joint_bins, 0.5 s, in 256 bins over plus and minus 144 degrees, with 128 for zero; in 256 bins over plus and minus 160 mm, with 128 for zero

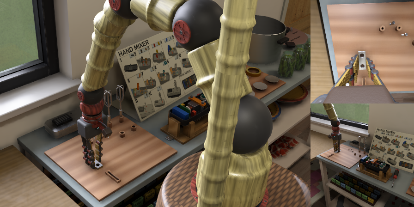R joints 7 40 40 78 -1 22 -3, 597 -69 31, 0 0 -100, -6 -100 0, 23. Torso joints 377. Base. Camera -300 695 1038, 53 -64 -55, -75 -66 5

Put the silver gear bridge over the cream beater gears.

131 125 128 130 128 129 125 26 128 128 128 128
